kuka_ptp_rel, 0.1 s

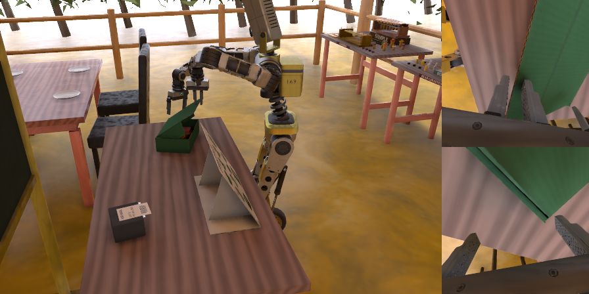R joints 88 23 -102 74 88 -70 88, 553 -107 113, 13 6 -99, 59 80 12, 110. L joints 116 21 -115 104 112 -71 -20, 403 50 221, 0 0 -100, 100 -7 0, 20. Torso joints 464. Base. Camera 160 1927 906, 6 -89 -45, -100 -6 -2

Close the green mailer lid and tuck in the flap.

R: PTP_REL {A1 -1.95, A2 -3.26, A3 1.33, A4 -5.51, A5 1.78, A6 0.09, A7 2.42}
L: PTP_REL {A1 -0.04, A2 -0.35, A3 -0.23, A4 0.84, A5 -0.83, A6 0.78, A7 1.24}
